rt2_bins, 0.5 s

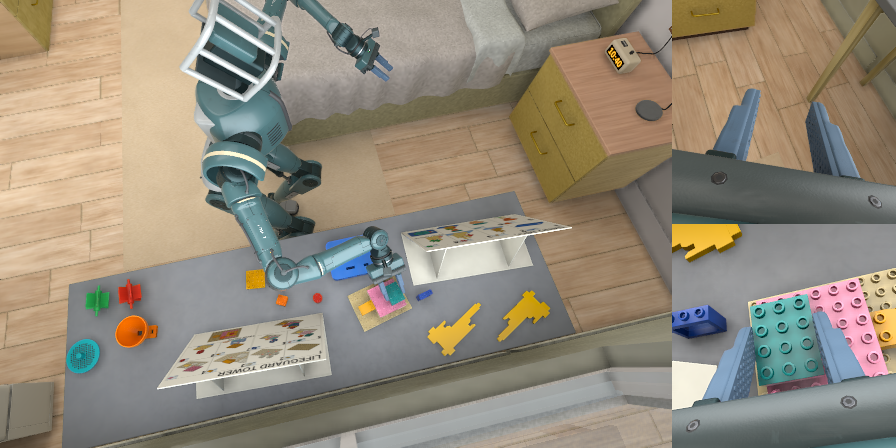R 542 -457 56, 39 -63 -68, -85 -52 0, 47. L 461 321 178, 80 -17 -57, -20 -98 1, 39. Base. Camera 403 -700 1256, -6 36 -93, 99 11 -2

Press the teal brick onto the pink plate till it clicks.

0 127 127 122 131 132 128 176 128 128 128 128 128 128 164 128 128 128
